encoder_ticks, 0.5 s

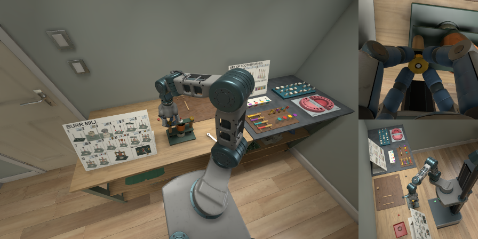R joints 44 -78 10 108 0 63 162, 469 82 996, 0 0 -100, -61 -79 0, 24, tips 0 -21 158, 21 0 158, 0 22 158, -22 0 158. Torso joints 594. Base. Head -15 50. Camera 15 144 1562, 62 -17 -76, -26 -97 0
2549,1158,2160,3273,2047,2761,3889,24,0,-21,158,21,0,158,0,22,158,-22,0,158,594,0,0,2048,1876,2616

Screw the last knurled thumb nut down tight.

2551,1155,2159,3274,2048,2761,3379,44,0,-33,157,31,0,157,0,31,157,-32,0,157,594,0,0,2048,1876,2615
